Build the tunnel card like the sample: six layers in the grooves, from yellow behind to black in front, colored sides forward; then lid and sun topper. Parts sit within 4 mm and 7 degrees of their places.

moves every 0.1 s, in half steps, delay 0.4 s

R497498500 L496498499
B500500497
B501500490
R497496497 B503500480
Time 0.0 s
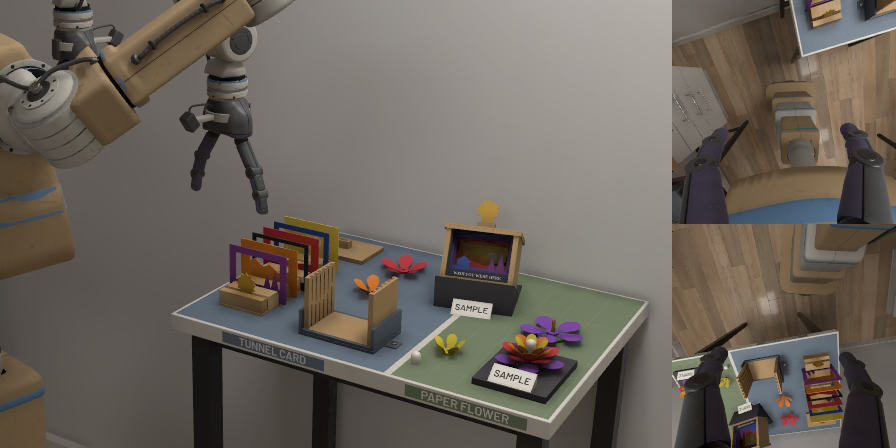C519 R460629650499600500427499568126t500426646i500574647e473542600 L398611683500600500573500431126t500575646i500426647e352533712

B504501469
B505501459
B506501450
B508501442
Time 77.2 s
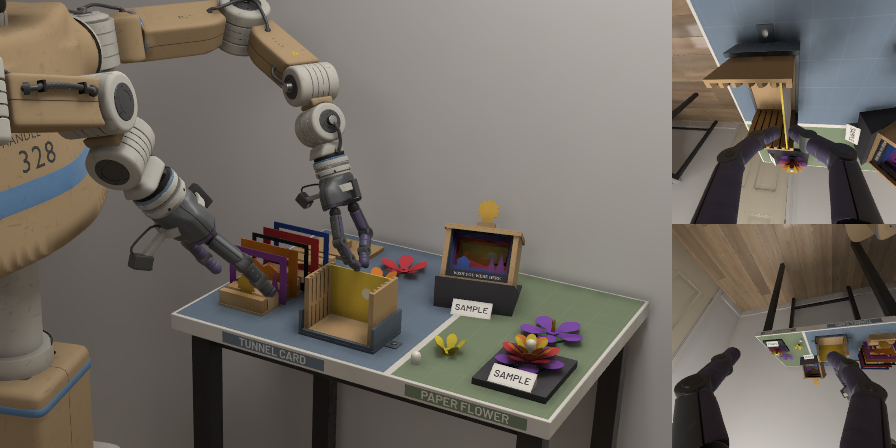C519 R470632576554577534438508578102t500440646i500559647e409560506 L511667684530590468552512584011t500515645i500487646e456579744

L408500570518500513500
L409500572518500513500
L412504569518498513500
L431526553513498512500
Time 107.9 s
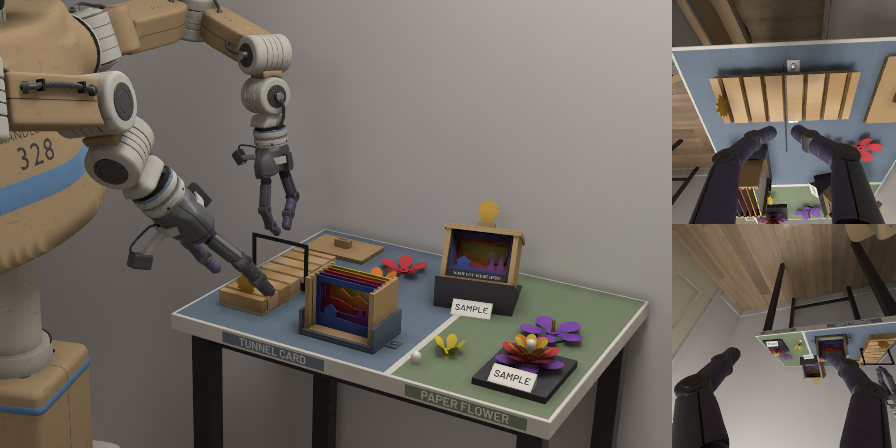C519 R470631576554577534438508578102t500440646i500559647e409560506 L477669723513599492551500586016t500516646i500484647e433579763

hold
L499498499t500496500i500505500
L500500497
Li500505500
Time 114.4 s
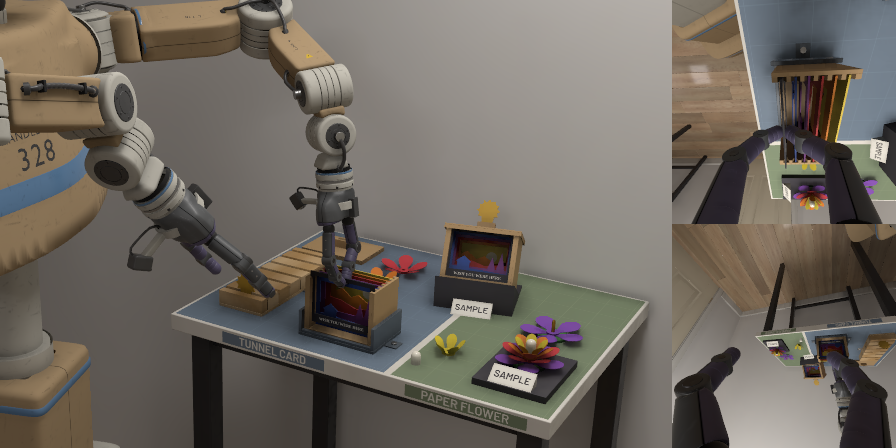C519 R470632576554577534438508578102t500440646i500559647e409560506 L505669669511599489551504586000t500509645i500492647e469576717

L498502613497502492500i500499500e459504594
L498508619495500490500e450510595
L498510616495500490500
L498508613497500492500
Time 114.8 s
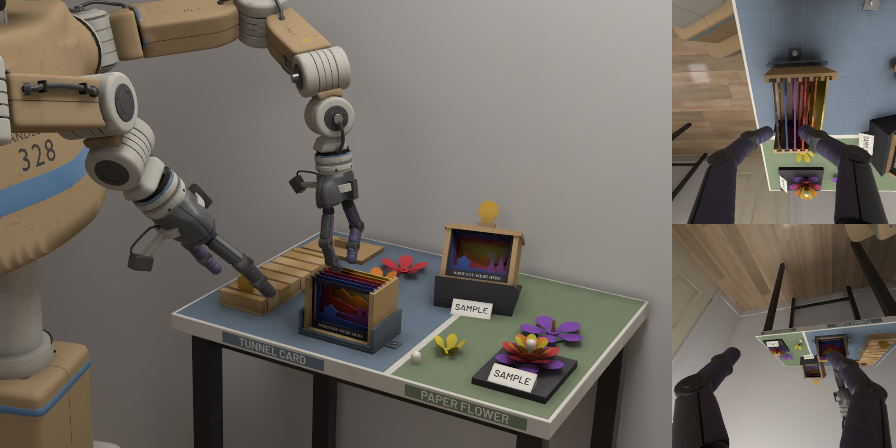C519 R470632576554577534438508578102t500440646i500559647e409560506 L505663675513599489551503586031t500526646i500479646e466572723

L498508613497500492500
L498508611497500492500
L497510615497500492500
L498508613498502490500
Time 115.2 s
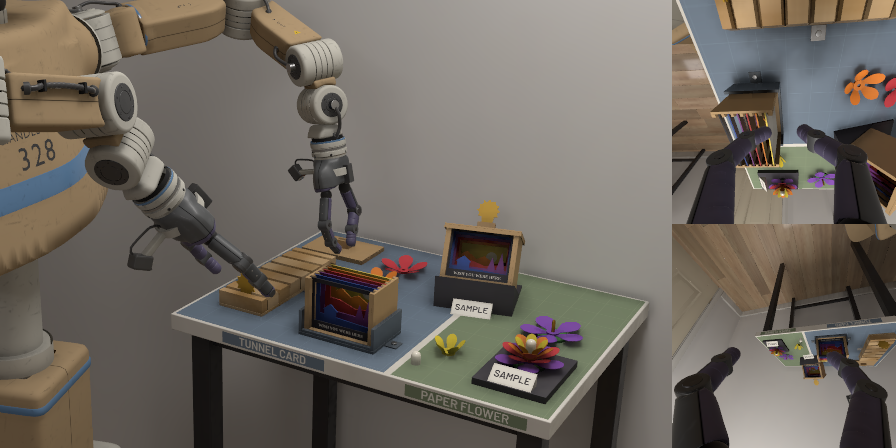C519 R470632576554577534438508578102t500440646i500559647e409560506 L505664698519597485552503585029t500523646i500478646e456573743

L498508611498502490500
L498508613498500490500
L498508613497500492500
L498508613497500492500
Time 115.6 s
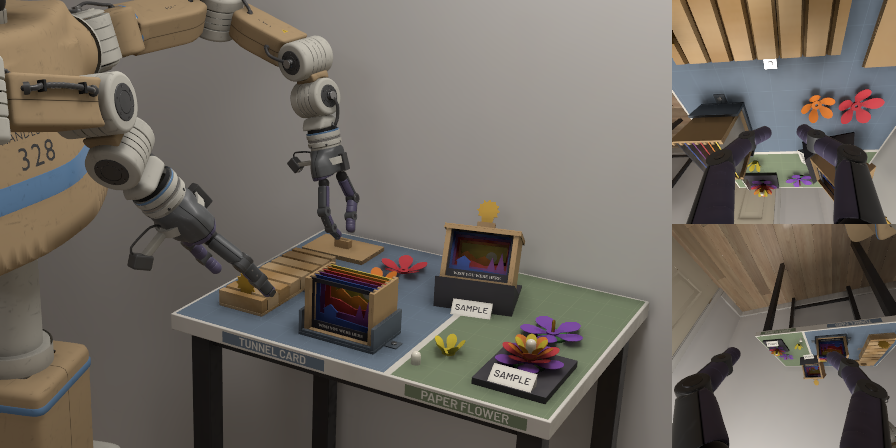C519 R470632576554577534438508578102t500440646i500559647e409560506 L505667722524595482552503585029t500523646i500478646e443577757

L498508613498500490500
L498510608498500490500
L498526592497500492500
L498544571498500493500
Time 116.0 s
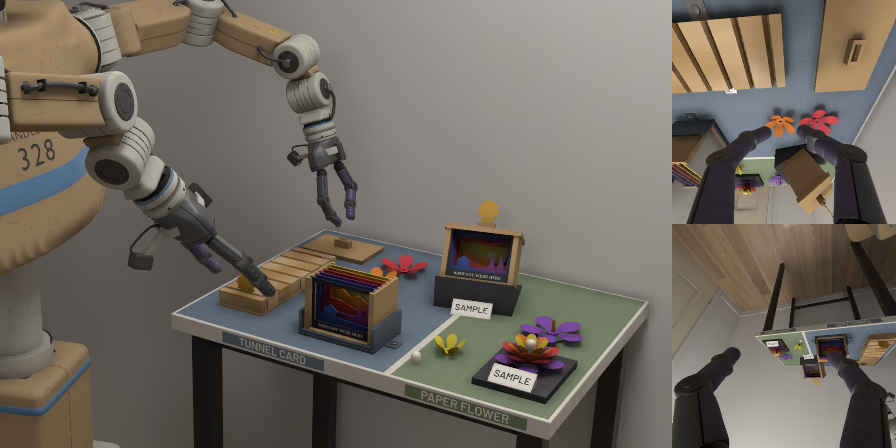C519 R470632576554577534438508578102t500440646i500559647e409560506 L505669745530593480553502585029t500523646i500478646e433581763

L498548541
L497542516
L497524500
L497506497
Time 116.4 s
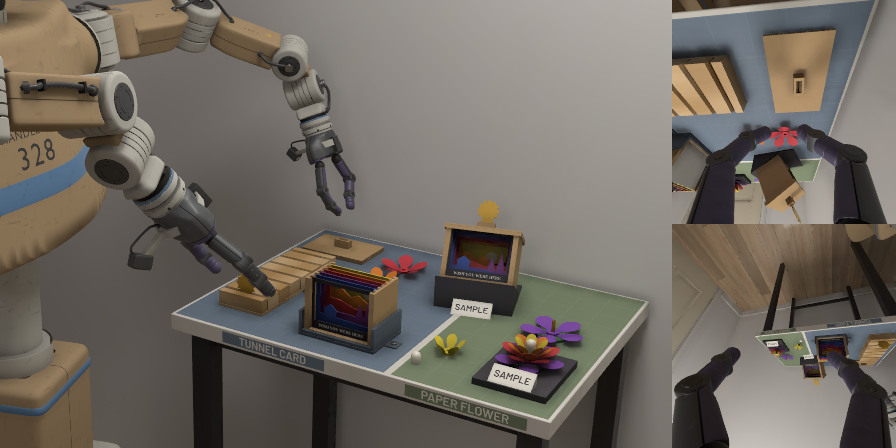C519 R470631576554577534438508578102t500440646i500559647e409560506 L505673768535591477553501584029t500523646i500478646e433584764

hold
hold
hold
hold
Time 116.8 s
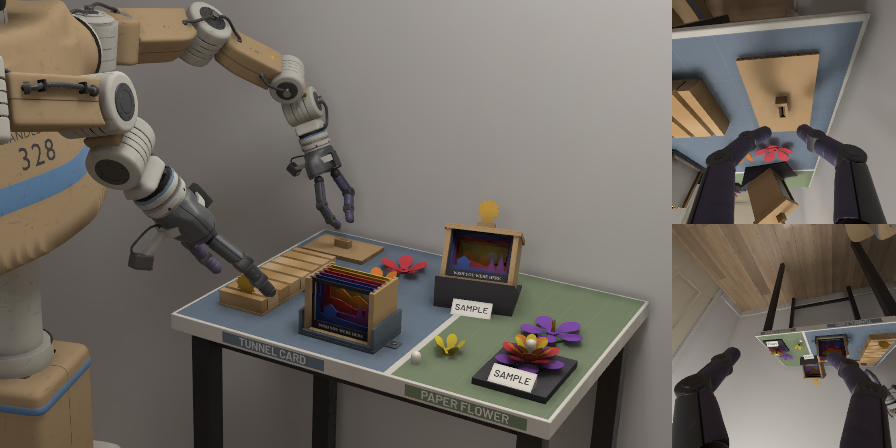C519 R470632576554577534438508578102t500440646i500559647e409560506 L505682773536590477554500584029t500523646i500478646e436589761

L498494496
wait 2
L497496497
hold
L497500497
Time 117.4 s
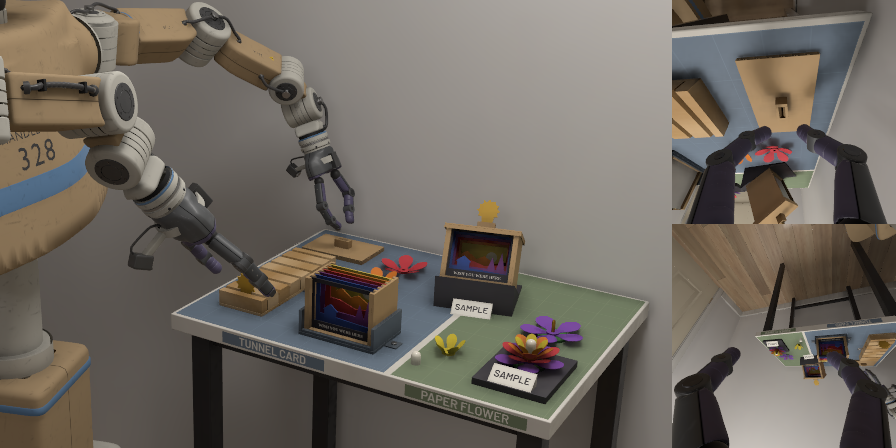C519 R470632576554577534438508578102t500440646i500559647e409560506 L505682773537590477553500585029t500523646i500478646e436589762

L497518497500498500500
L498536496500496500500
L497544495500496500500
L497538495500496497500
L496522496
hold
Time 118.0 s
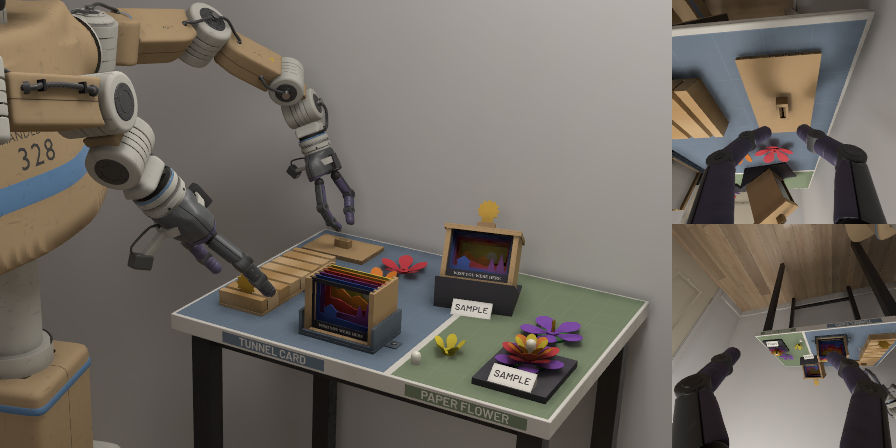C519 R470632576554577534438508578102t500440646i500559647e409560506 L506683773537590477553500585029t500523646i500478646e436590761

hold
hold
L499496499t500495500i500505500
L499498499
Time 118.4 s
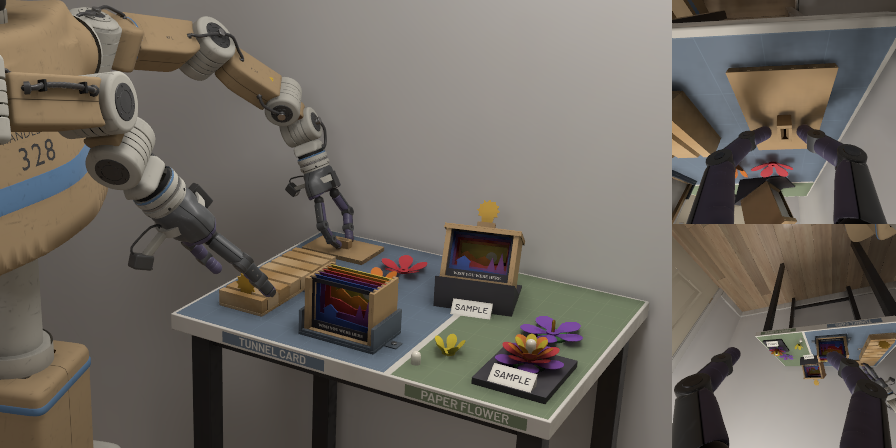C519 R470632576554577534438508578102t500440646i500559647e409560506 L505692772538590478551500586029t500523646i500478646e438595759

Lt500494500
Lt500494500i500505500
Lt500494500i500505500
Lt500494500
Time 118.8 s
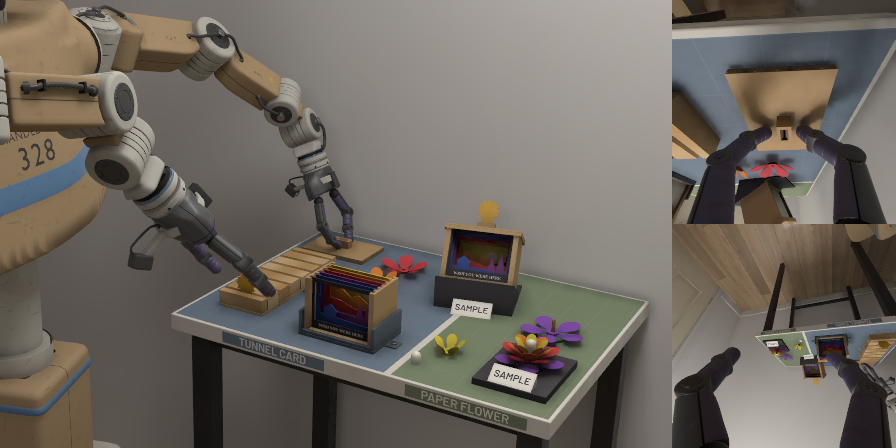C519 R470632576554577534438508578102t500440646i500559647e409560506 L506692772538590478551500586025t500521646i500479646e438595759

Lt500494499i500505500
L497492497t500494497i500508497
L497468497t500488494i500517492
L499438499t500486493i500521490
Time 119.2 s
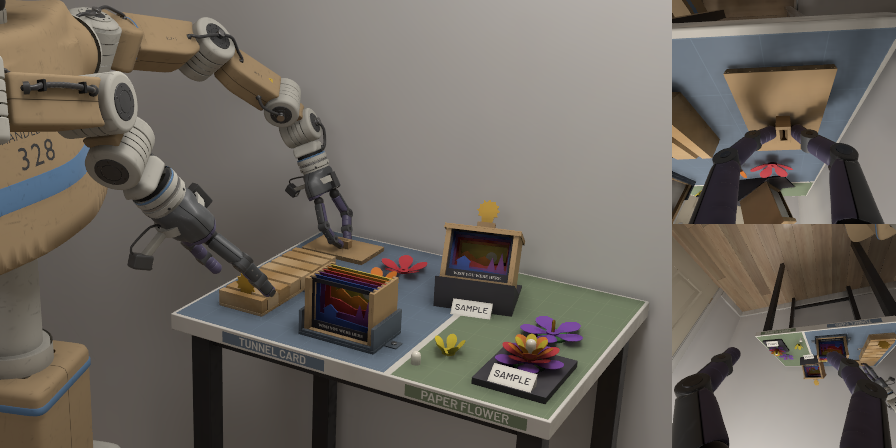C519 R470632576554577534438508578102t500440646i500559647e409560506 L506692772538590478551500586014t500515647i500484647e438596759

L498408493t500492496i500513494
L499394480t500493497i500511496
L500408446500500500500t500491496i500513494
L504434415501500499500t500489495i500516493
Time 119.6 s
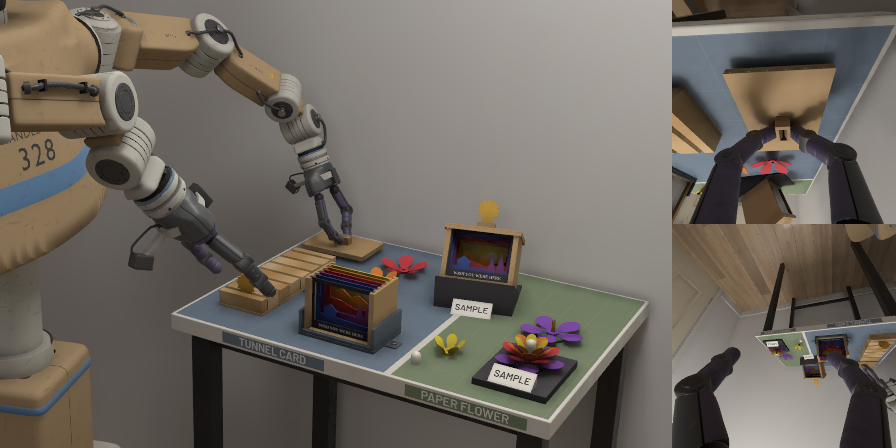C519 R470632576554577534438508578102t500440646i500559647e409560506 L506688772538590478551500586011t500513646i500486646e437594760

L507456393t500487495i500518492
L508470386501500499500t500486494i500520491
L508478383501500496500t500488495i500518492
L506480382t500493497i500511496
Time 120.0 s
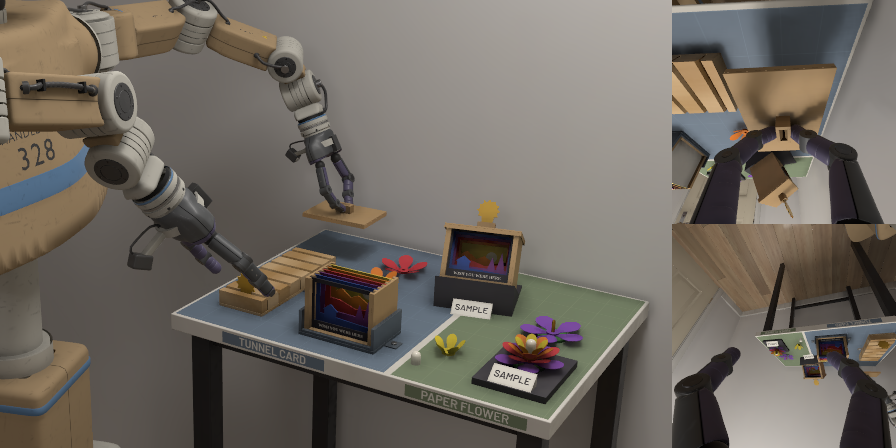C519 R470632576554577534438508578102t500440646i500559647e409560505 L506670766539590478550499586011t500514646i500486646e430584765

L505480384501502496500i500510496
L506478382e543486476
L508478383500500497500i500510496e552484469
L509478382500500497500t500493498e559482461
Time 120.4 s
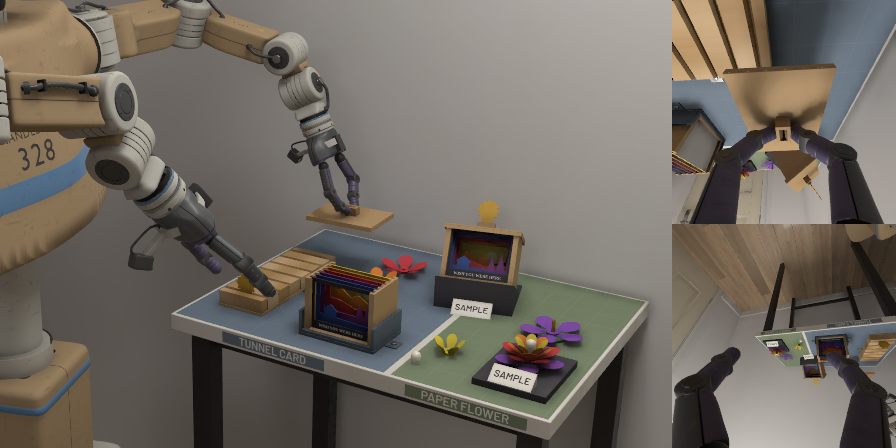C519 R470632576553577534438508578102t500440646i500559647e409560506 L508665743541589480550496587011t500513646i500486646e428583766

L505482386501500496500e560484457
L506480388501502496500
L505480392501502496500
L506482401
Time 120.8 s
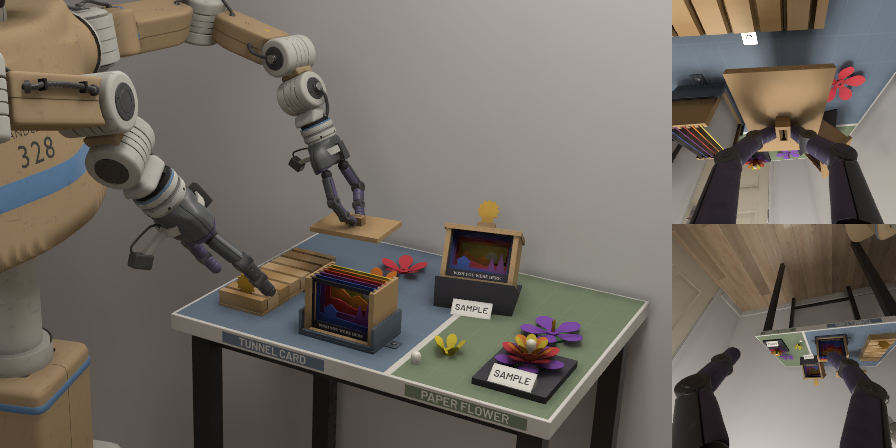C519 R470632576554577534438508578102t500440646i500559647e409560506 L510661719543588481550495586011t500514646i500486646e436581762

L504484420500500497500
L501488445
L498492472
hold
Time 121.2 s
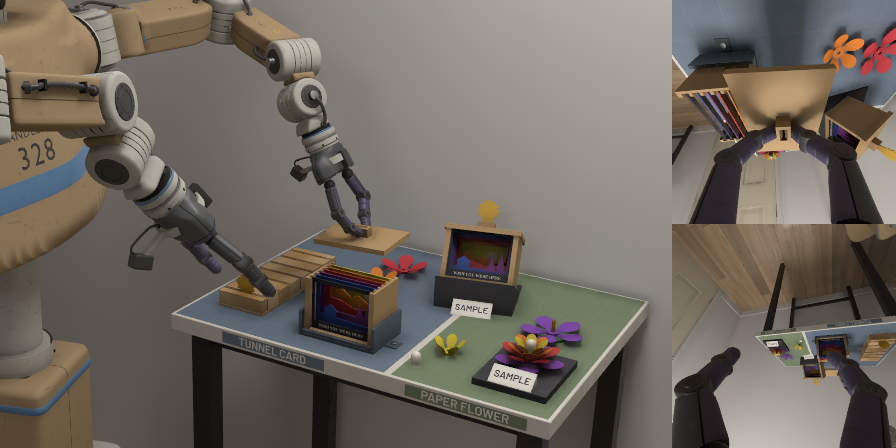C519 R470632576554577534438508578102t500440646i500559647e409560506 L512658696545587481551492586011t500514646i500486646e448578752

hold
hold
hold
hold
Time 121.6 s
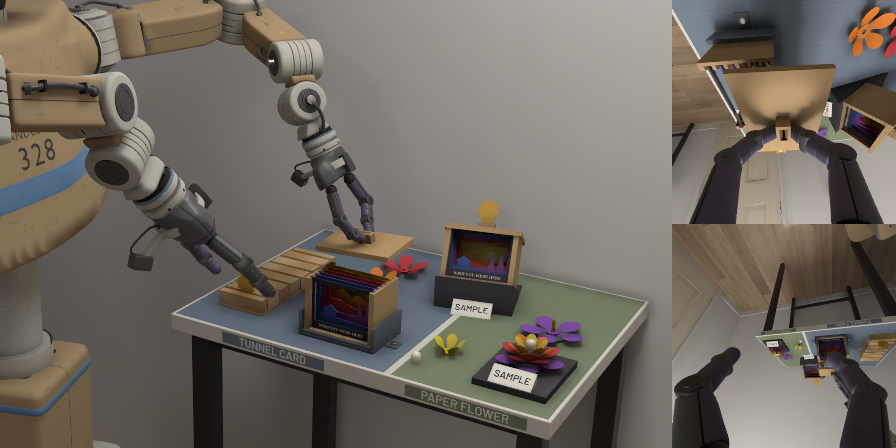C519 R470632576554577534438508578102t500440646i500559647e409560506 L513656686546587482550492586011t500514646i500486646e455576744

hold
L497498500
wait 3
L482504476503498497500
L469512451505498497500
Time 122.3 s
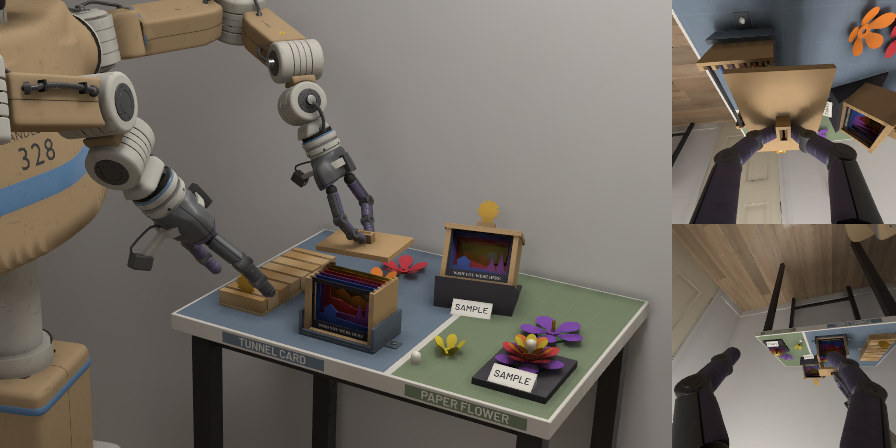C519 R470632576554577534438508578102t500440646i500559647e409560506 L513656687546587481551492586011t500514646i500486646e455576744

L466518442504498498500
L472522456e526504459
L482522476
L491520492
L497516500
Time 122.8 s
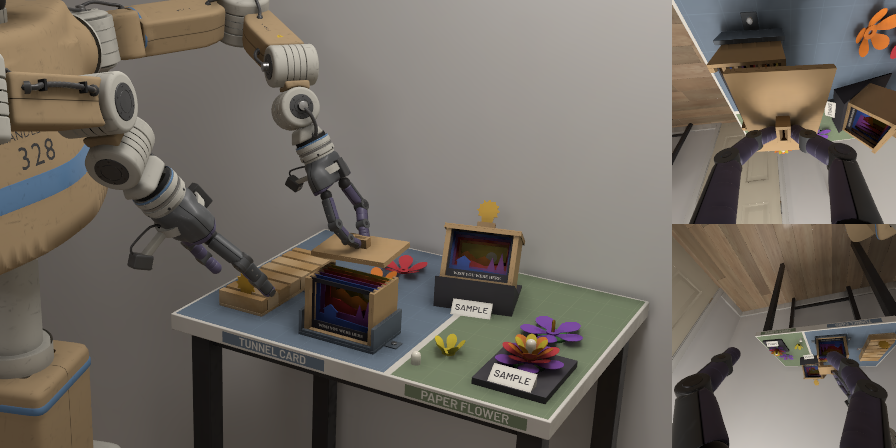C519 R470632576554577534438508578102t500440646i500559647e409560506 L510658682547587483550490586011t500514646i500486646e458577741

L499512501
L497506500
L499504501
L503502503
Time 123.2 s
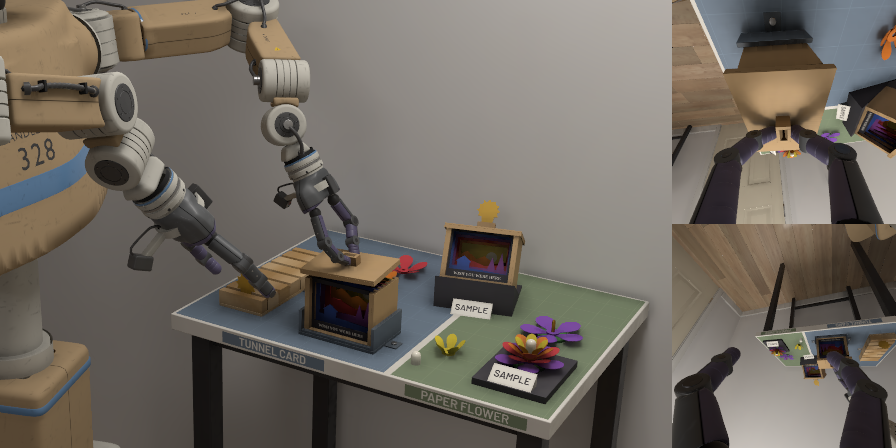C519 R470632576554577534438508578102t500440646i500559647e409560506 L507663676547587484549489587011t500514646i500486646e462578735

L506500503499500501500
L506502503496500507500
L506506503494500513500
L501506501494500513500
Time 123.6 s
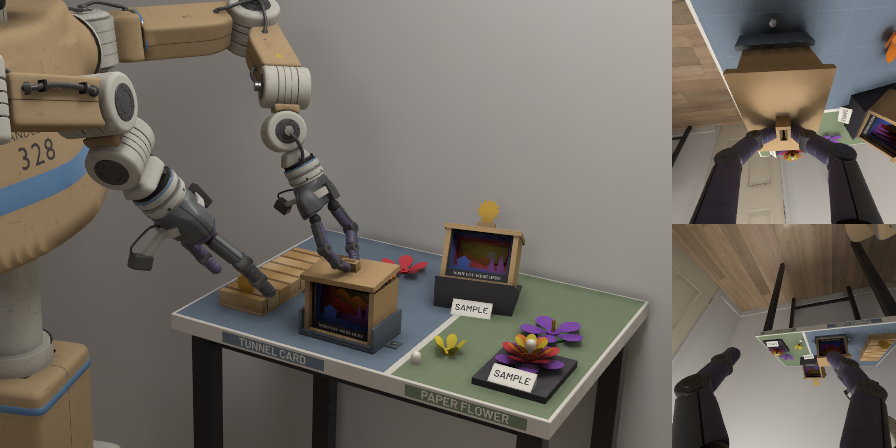C519 R470632576554577534438508578102t500440646i500559647e409560506 L507665676547587484549489586011t500514646i500486646e462580735

L499504501495500509500
Lt500493497
hold
L497498500
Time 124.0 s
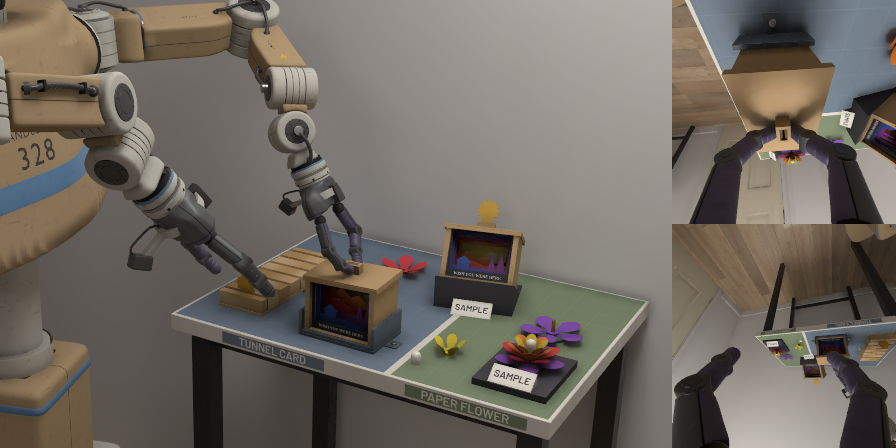C519 R470632576554577534438508578102t500440646i500559647e409560506 L508667677543589482550494587011t500514646i500486646e461580736

hold
hold
hold
Lt500497498i500505498
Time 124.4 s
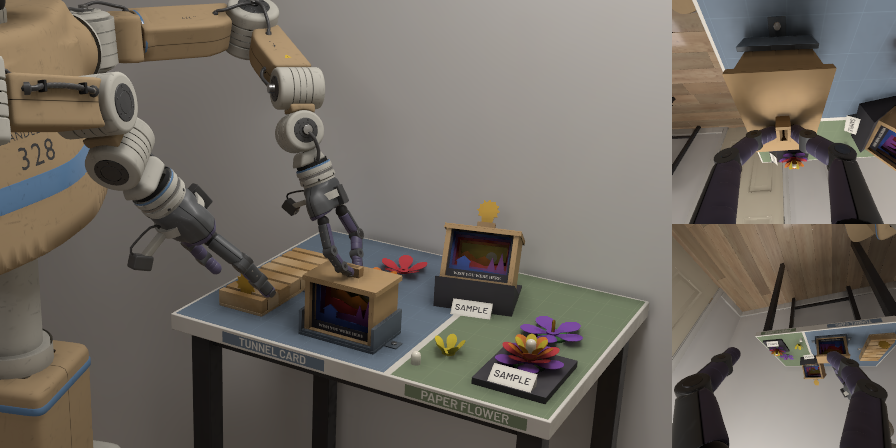C519 R470632576554577534438508578102t500440646i500559647e409560506 L508667677539590480550498587011t500514646i500486646e461581736

L497496500t500499500i500501500
L497494500t500502500i500498500
L497488500t500504500i500496500
L492468503501500501500t500505500i500496500
L481448510502500504500
L452454524503500508500t500503500
L420476541506500511500
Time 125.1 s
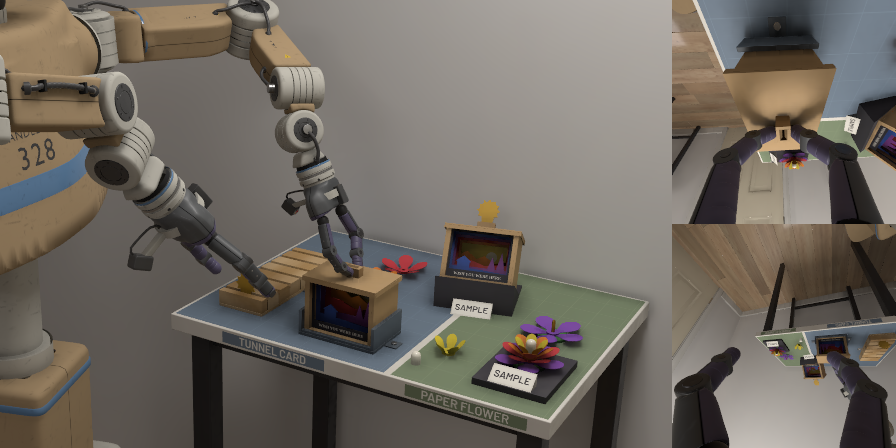C519 R470632576554577534438508578102t500440646i500559647e409560506 L508667677539590480550498587015t500515646i500484646e461581736

L402494549508500515500e472486537
L400500552508500515500e471490536
L400504552508500515500e469494534
L397506553508500518500
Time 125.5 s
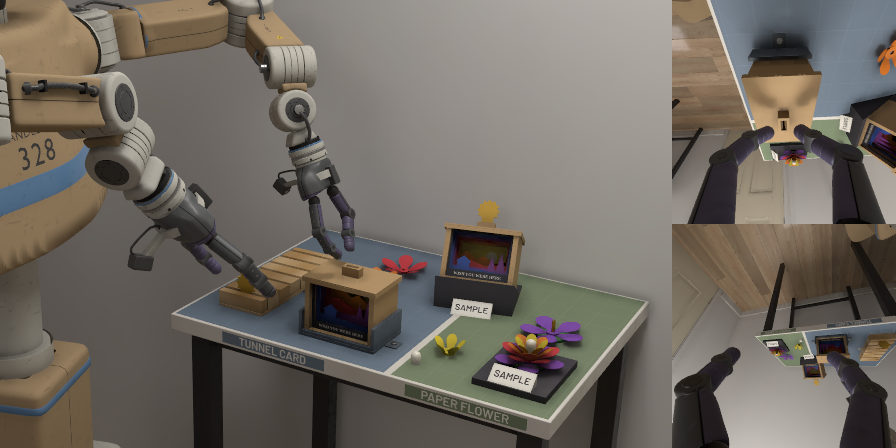C519 R470632576554577534438508578102t500440646i500559647e409560506 L502660680536592481550498587023t500520646i500481646e459576739

L402512549508502518500
L409522545507502517500
L430544534506500514500
L452562524506500511500
